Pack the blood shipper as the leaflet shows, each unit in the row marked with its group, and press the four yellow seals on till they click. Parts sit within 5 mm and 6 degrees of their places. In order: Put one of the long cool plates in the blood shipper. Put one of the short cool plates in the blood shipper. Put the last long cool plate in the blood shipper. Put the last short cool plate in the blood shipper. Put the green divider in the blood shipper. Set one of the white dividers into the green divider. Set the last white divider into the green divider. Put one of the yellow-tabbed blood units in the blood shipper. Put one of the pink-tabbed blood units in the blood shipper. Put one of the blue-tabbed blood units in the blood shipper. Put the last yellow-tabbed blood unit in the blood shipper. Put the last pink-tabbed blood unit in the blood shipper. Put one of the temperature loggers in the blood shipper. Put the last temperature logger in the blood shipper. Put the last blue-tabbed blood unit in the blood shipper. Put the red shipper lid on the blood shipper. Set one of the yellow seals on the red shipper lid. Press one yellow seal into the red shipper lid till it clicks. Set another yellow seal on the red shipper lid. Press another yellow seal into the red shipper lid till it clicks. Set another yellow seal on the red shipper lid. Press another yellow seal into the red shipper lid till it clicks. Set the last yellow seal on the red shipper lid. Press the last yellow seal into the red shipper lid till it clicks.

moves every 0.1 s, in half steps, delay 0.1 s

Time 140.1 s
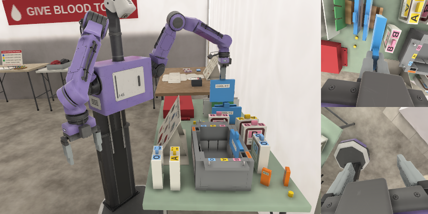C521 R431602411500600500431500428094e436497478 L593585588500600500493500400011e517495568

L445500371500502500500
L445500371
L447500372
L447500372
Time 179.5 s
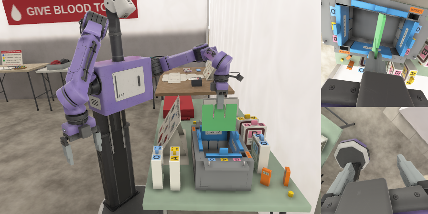C521 R431602411500600500431500428094e436497478 L566596492500600500507500600003e558541576

hold
hold
L500510500500502500500
L501520502
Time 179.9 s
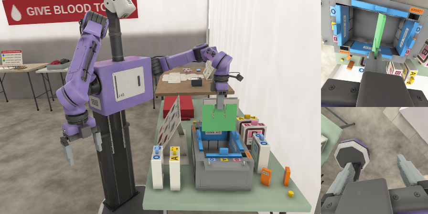C521 R431602411500600500431500428094e436497478 L566597492500600500507500600003e558541576

L501534502
L501544502
L500558500e507530502
L500572500
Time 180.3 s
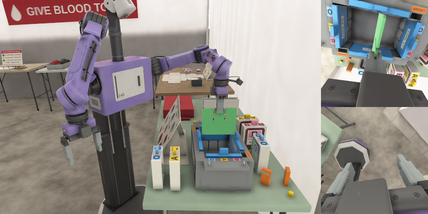C521 R431602411500600500431500428094e436497478 L566603493500600500508500600003e558543576

L500582500
L500584500
L500584500
L500582500e505536494
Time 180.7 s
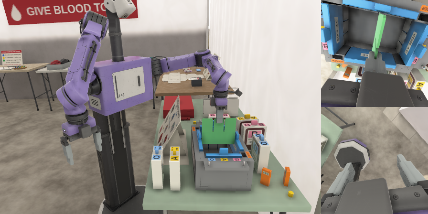C521 R431602411500600500431500428094e436498478 L566618492500600500508500600003e560550575

L501572502e504534492
L500562500e503530495
L500558500e502530493
L498560501
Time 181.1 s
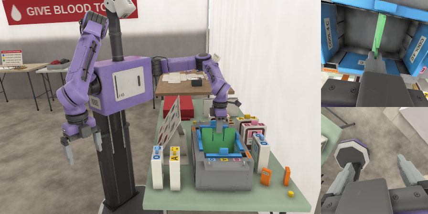C521 R431602411500600500431500428094e436497478 L566629492500600500508500600003e560555574

L498566501
L498568501
L500558500
L500544500
